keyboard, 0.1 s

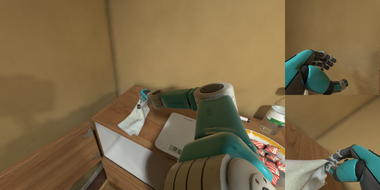R -3 354 503, -21 87 44, -36 -49 79, 0, tips 10 31 80, 13 39 82, 3 40 82, -8 35 81, -18 37 72. L -360 431 -125, -44 47 77, 87 44 23, 35, tips 10 -9 82, 14 -53 83, 2 -54 83, -8 -54 80, -18 -55 72. Head -60 33. Camera 1223, 0 55 84, 100 0 0

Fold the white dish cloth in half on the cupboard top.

R> a1 r3 L> x1
